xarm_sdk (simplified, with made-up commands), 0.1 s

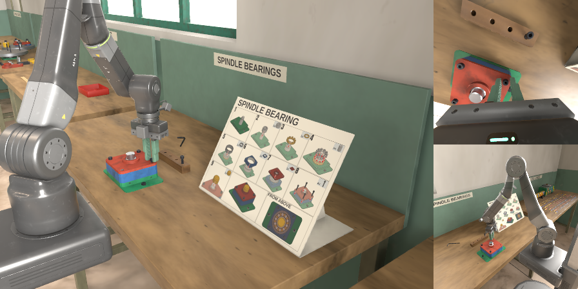R 417 166 73, 0 -1 -100, 45 -89 0, 19. Base. Camera -71 -929 576, 52 77 -37, 83 -56 -2
arm.set_servo_cartesian([416.6, 165.6, 73.2, 179.8, 0.2, 26.8])
arm.set_gripper_position(145)
base.move(0.0, 0.0, 0.0)

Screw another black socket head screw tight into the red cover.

arm.set_servo_cartesian([416.5, 165.7, 72.7, 179.8, 0.3, 55.3])
base.move(0.0, -0.2, 0.0)
